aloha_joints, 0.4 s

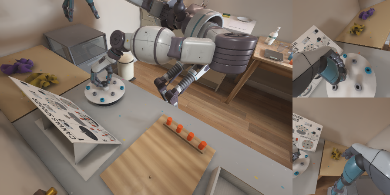R joints 147 42 -81 106 78 -91 63, 747 -104 1160, 0 0 -100, 100 0 0, 119, tips 21 -14 152, 30 130 154, 6 130 155. L joints -34 129 68 115 65 -63 67, 761 169 906, -1 2 -100, -100 9 1, 22, tips 23 -37 153, 34 -79 154, 9 -80 154. Torso joints 293. Camera 861 782 1405, -37 -59 -72, -87 48 6
[-0.589, 2.255, 1.192, 2.014, 1.136, -1.093, 1.175, 0.18, 0.023, -0.037, 0.153, 0.034, -0.079, 0.154, 0.009, -0.080, 0.154, 2.560, 0.731, -1.420, 1.852, 1.364, -1.592, 1.104, 1.00, 0.021, -0.014, 0.152, 0.030, 0.130, 0.154, 0.006, 0.130, 0.155, 0.293]

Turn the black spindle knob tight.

[-0.449, 2.237, 0.983, 1.916, 1.577, -0.688, 0.370, 0.06, 0.021, -0.042, 0.152, 0.033, -0.076, 0.153, 0.009, -0.078, 0.153, 2.558, 0.729, -1.422, 1.852, 1.362, -1.592, 1.105, 1.00, 0.021, -0.014, 0.152, 0.030, 0.130, 0.154, 0.006, 0.130, 0.155, 0.294]
